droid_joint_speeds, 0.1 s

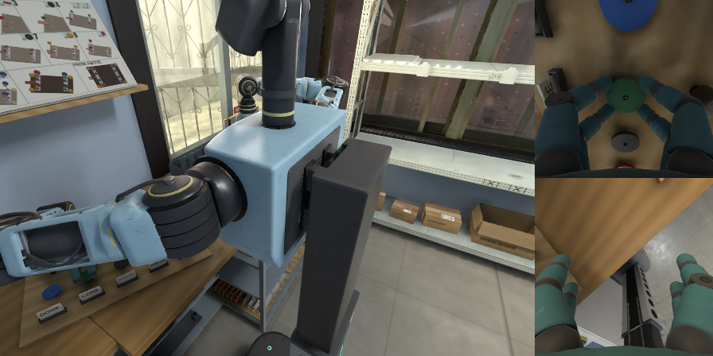R joints 124 84 -113 132 -80 96 1, 348 -301 271, 0 0 -100, -68 -73 0, 112, tips 19 -66 131, 19 66 131, -19 66 131, -19 -66 131. L joints 79 41 -107 73 -91 64 12, 534 265 30, 0 0 -100, 92 -38 0, 27, tips 19 24 131, 19 -20 131, -19 -19 131, -19 24 131. Torso joints 827. Base. Camera -185 419 676, 45 -72 -52, -85 -53 0

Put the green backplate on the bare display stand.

[0.00, 0.00, 0.00, 0.00, 0.00, 0.00, 0.00, 0.00, 0.000, 0.000, 0.000, 0.000, 0.000, 0.000, 0.000, 0.000, 0.000, 0.000, 0.000, 0.000, 0.28, 0.19, 0.08, 0.35, 0.03, 0.30, 0.16, 0.88, 0.000, 0.000, 0.000, 0.000, 0.000, 0.000, 0.000, 0.000, 0.000, 0.000, 0.000, 0.000, 0.000, 0.000, 0.000, 0.00]
